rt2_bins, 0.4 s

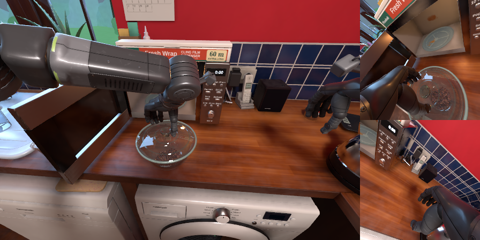R 431 -375 1141, 1 0 -100, 98 -18 1, 54, tips 15 13 124, 21 81 125, 4 82 125, -13 81 122, -28 84 109. L 491 43 1075, 0 0 -100, -81 -59 0, 70, tips 15 -4 124, 21 -89 125, 4 -90 125, -13 -90 122, -28 -91 108. Base. Head 0 34. Camera 103 -3 1390, 80 0 -60, 0 -100 0

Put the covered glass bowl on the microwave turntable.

0 128 128 128 128 128 128 112 128 128 128 128 128 128 128 128 128 128 128 128 128 128 128 128 128 142 128 128 128 68 128 128 128 128 128 128 128 128 128 128 128 128 128 128 128 128 128 128 128 128
